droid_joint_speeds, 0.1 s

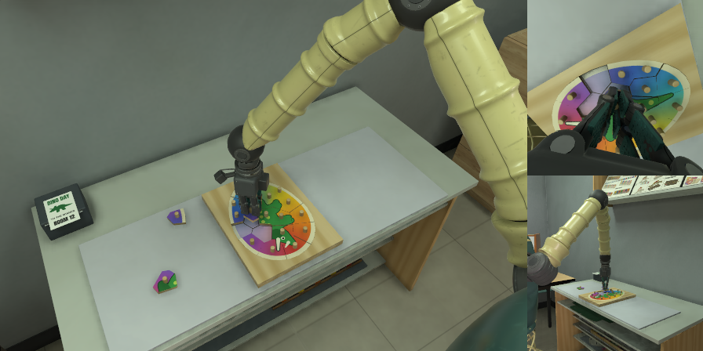R joints 139 14 9 107 -29 -36 3, 719 -251 79, -1 0 -100, 32 -95 0, 6. Torso joints 520. Camera 284 319 944, 39 -57 -72, -84 -55 -2

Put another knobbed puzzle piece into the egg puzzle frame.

[-0.05, -0.01, -0.01, -0.01, -0.01, 0.05, 0.00, 0.94, 0.000]
